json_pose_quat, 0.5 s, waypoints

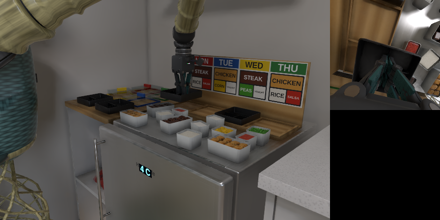R 719 -89 89, 0 1 -100, -99 -16 0, 2. Base. Camera 76 -925 315, 53 80 -27, 83 -56 -1
{"arm": {"position": [0.719, -0.089, 0.089], "rotation": [0.002, -0.763, 0.646, 0.003], "gripper": 0.002}, "base": [0.000, 0.000, 0.000]}

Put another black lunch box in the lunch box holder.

{"arm": {"position": [0.789, -0.162, 0.077], "rotation": [0.002, -0.763, 0.647, 0.000], "gripper": 0.000}}
